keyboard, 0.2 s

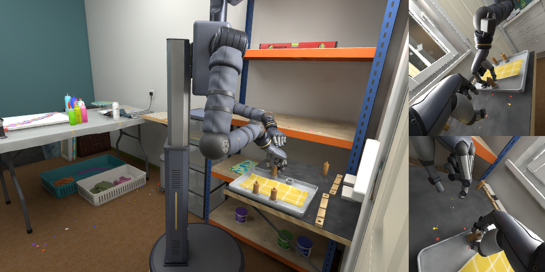R 336 436 928, 4 100 0, 100 -4 4, 16, tips 15 30 125, 24 61 126, 5 61 126, -10 42 56, -22 42 51. L 365 392 1045, 4 90 -43, -8 44 90, 21, tips 15 -22 124, 15 -72 125, 7 -43 74, -10 -40 66, -21 -39 60. Base. Camera 482, 1 29 96, 100 -4 0

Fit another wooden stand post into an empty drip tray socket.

R> z4 thumb 0 -3 0 index 0 4 0 middle 0 4 0 L> x1
